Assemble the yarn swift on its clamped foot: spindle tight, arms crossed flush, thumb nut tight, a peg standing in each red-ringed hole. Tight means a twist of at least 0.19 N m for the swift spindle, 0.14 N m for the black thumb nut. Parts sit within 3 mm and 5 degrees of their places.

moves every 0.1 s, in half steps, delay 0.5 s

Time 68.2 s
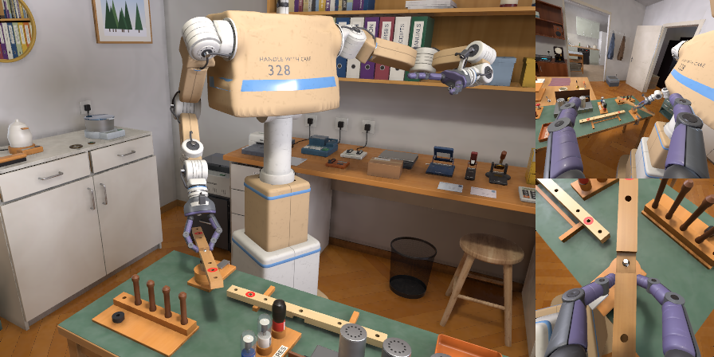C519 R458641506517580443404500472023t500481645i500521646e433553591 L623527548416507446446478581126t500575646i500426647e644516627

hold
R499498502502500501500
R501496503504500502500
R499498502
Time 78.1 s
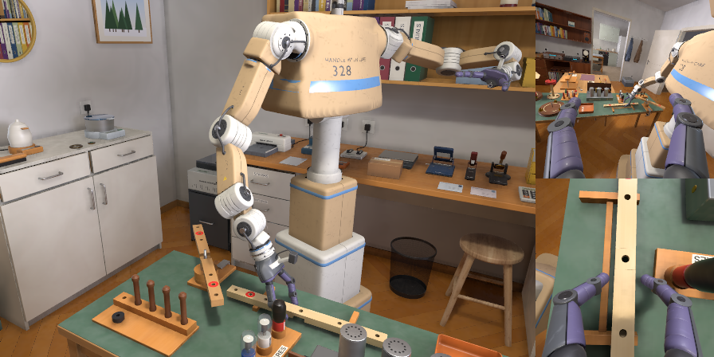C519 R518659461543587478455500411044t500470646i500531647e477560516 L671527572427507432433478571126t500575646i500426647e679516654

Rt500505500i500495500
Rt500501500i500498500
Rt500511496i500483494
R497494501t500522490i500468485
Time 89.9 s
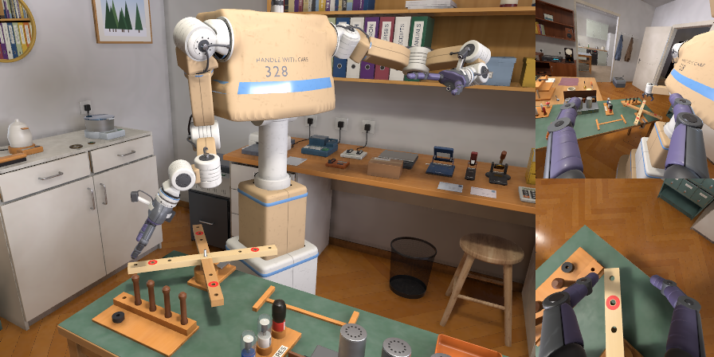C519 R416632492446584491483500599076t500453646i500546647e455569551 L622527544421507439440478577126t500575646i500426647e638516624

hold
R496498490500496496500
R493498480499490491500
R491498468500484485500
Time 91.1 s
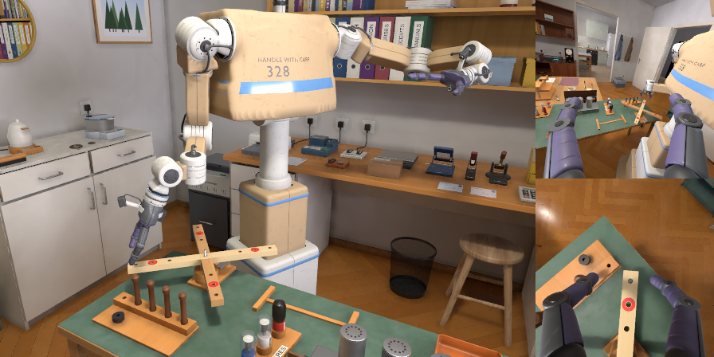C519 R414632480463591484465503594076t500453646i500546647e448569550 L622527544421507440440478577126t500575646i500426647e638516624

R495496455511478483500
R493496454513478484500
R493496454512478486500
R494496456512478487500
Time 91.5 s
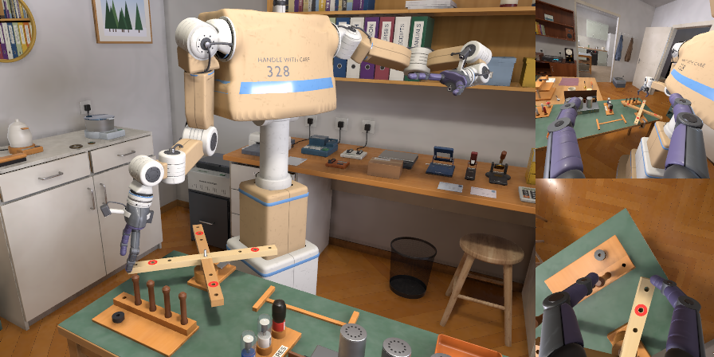C519 R413632470478596484450503587076t500453646i500546647e453571540 L623527544421507439440478577126t500575646i500426647e638516624

R494498461513480488500
R497498466513484490500
R497500475509488495500
R497508486503494497500
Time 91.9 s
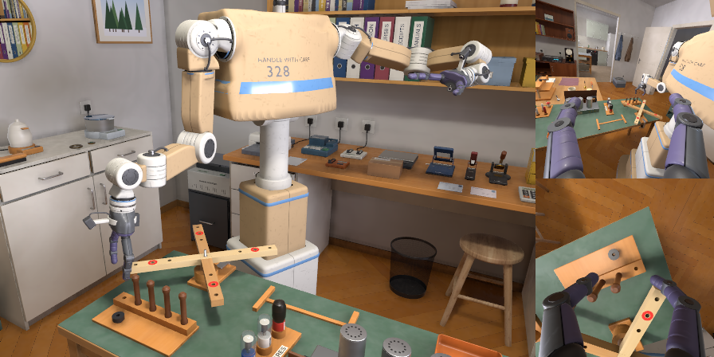C519 R413631461492599491437502578076t500453646i500546647e450571524 L622527544421507440440478577126t500575646i500426647e638516624

R497516497501498498500
R498510499
R499502502
hold
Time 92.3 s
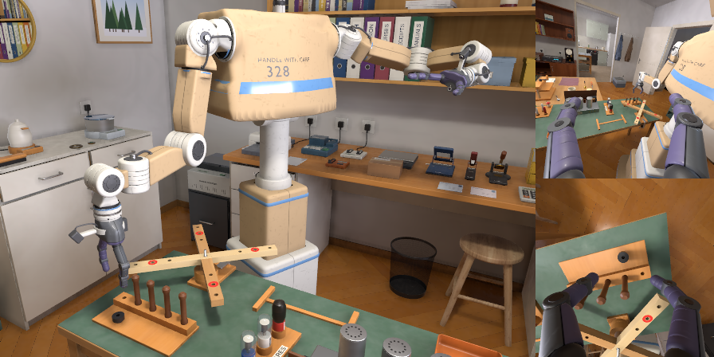C519 R413631454499600499429500570076t500453646i500546647e446569514 L622527544421507440440478577126t500575646i500426647e638516624

hold
hold
hold
R497520501t500505500i500495500
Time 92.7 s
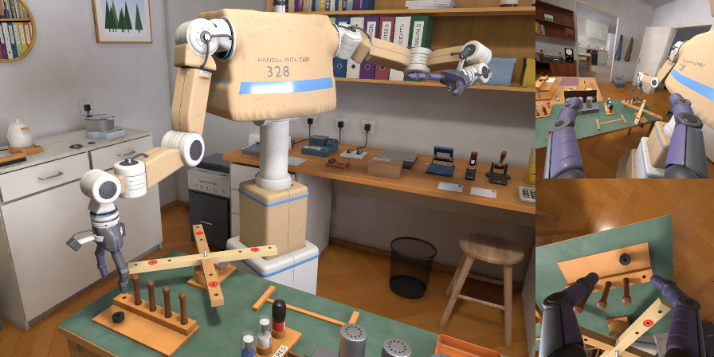C519 R412634453500600500427500568076t500453646i500546647e445568511 L622527544421507440440478577126t500575646i500426647e638516625

R497544501
R497568501t500505500i500495500
R499582502t500505500i500495500
R499578502t500505500i500495500
R497568501t500505500i500495500
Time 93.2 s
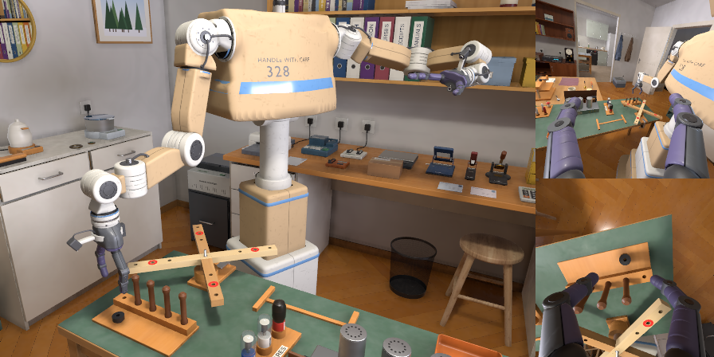C519 R412636453500600500427500569074t500454646i500545647e445568511 L622527544421507440440478577126t500575646i500426647e638516624

R499546502t500505500i500495500
R499528502t500505500i500495500
R499512502t500505500i500495500
Rt500505500i500495500
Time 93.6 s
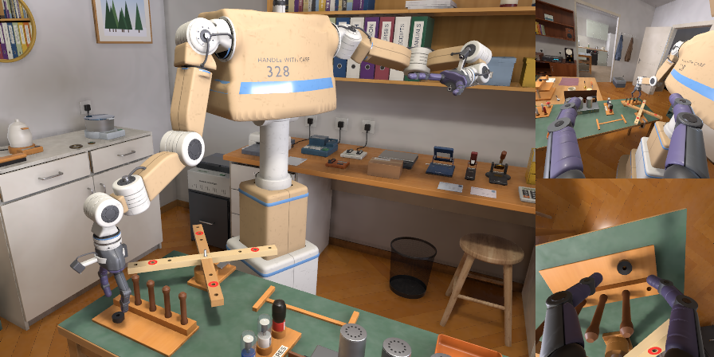C519 R412652453500600500427500569061t500461646i500539647e445566505 L622527544421507440440478577126t500575646i500426647e638516624

Rt500505500i500495500
Rt500505500i500495500
Rt500505500i500495500
Rt500505500i500495500
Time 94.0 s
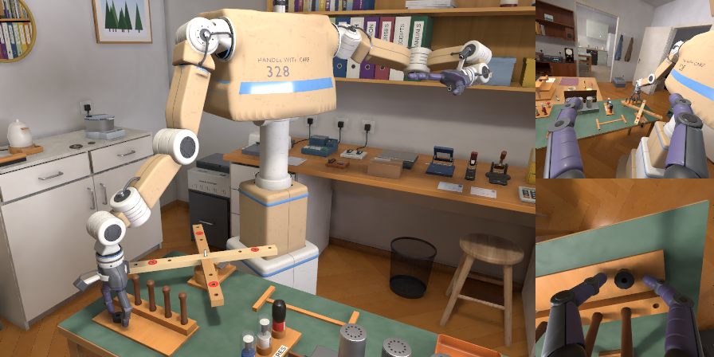C519 R412660453500600500427500569050t500467646i500534647e443564501 L622527544421507440440478577126t500575646i500426647e638516625

Rt500505500i500495500
Rt500505500i500495500
Rt500504500i500495500
Rt500505500i500495500
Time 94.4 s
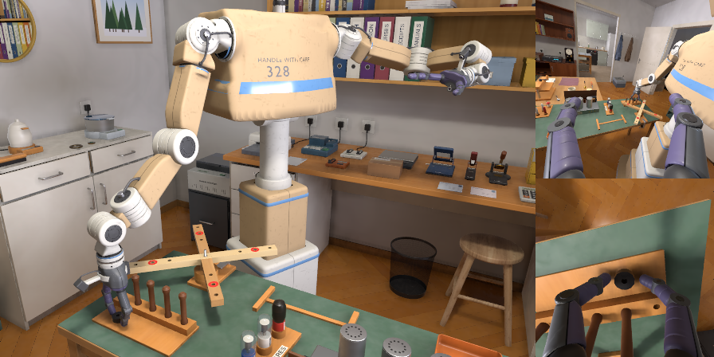C519 R412660453500600500427500569038t500473646i500528647e443564501 L622527544421507440440478577126t500575646i500426647e638516625

Rt500499500i500495500
Rt500505498i500492497
Rt500511496i500484494
R499498502t500517494i500479491
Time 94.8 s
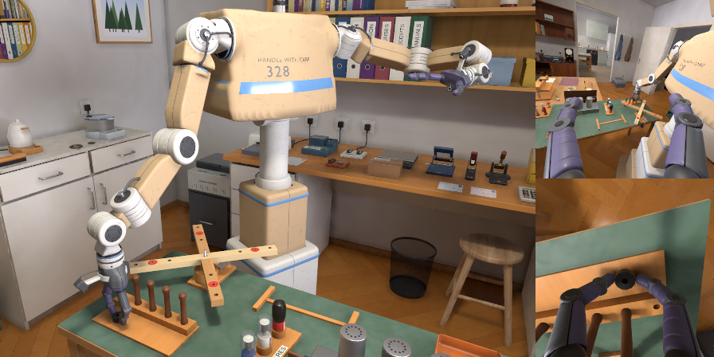C519 R412660453500600500427500569028t500478646i500523647e443564501 L622527544421507440440478577126t500575646i500426647e638516625

hold
Rt500516494i500479492
R499498502i500478491
hold
R499490502
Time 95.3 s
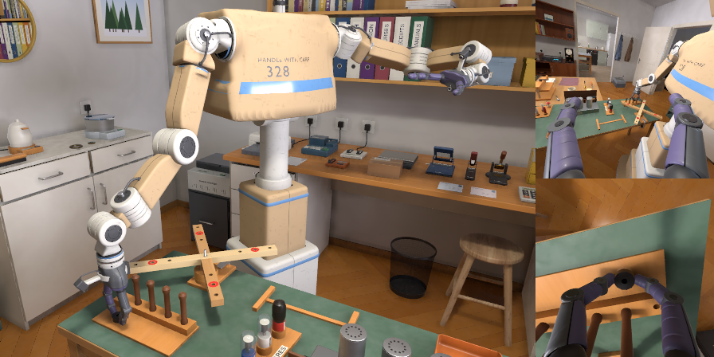C519 R412660453500600500427500569023t500480646i500520646e443564501 L622527544421507440440478577126t500575646i500426647e638516625

R499474502
R499452502
R497430501
R497416501
R499414502
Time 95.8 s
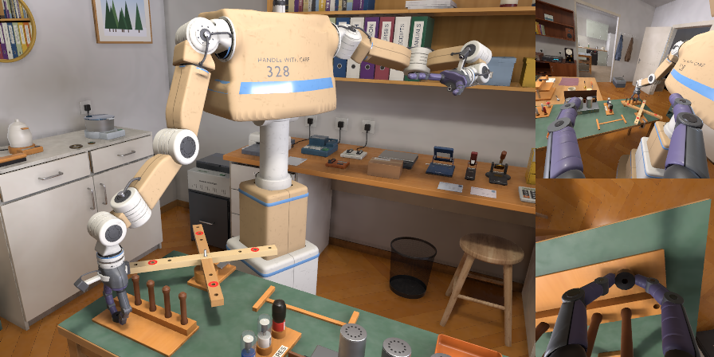C519 R412660453500600500427500569023t500480646i500520646e443565502 L622527544421507440440478577126t500575646i500426647e638516625

R499428502
R498448499
R498468499
R497486501
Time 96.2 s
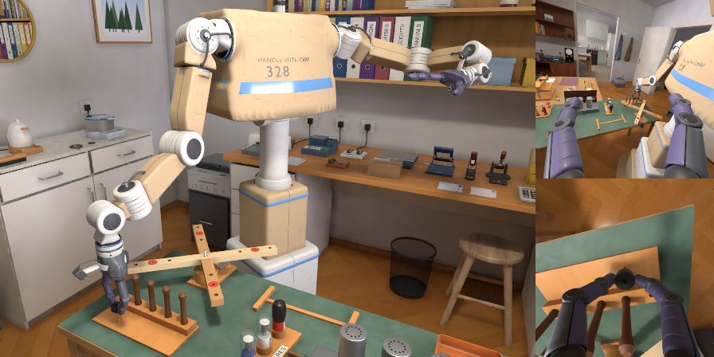C519 R412650453500600500427500569023t500480646i500520646e446567506 L622527544421507440440478577126t500575646i500426647e638516625

hold
hold
hold
hold
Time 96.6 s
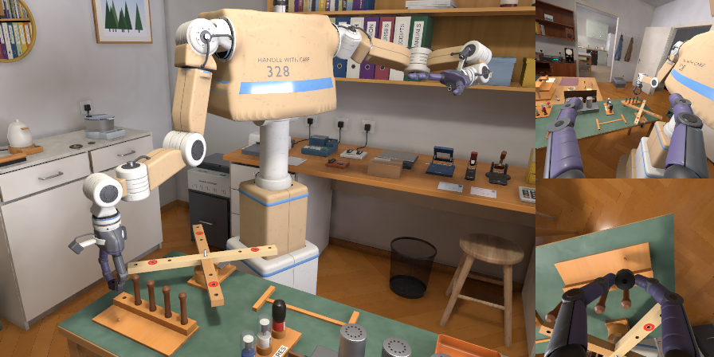C519 R413635453500600499427500569023t500480646i500520646e446568511 L622527544421507440440478577126t500575646i500426647e638516624

B496500498
B484501494
B468502488
B456504484
B450504481
B454504483
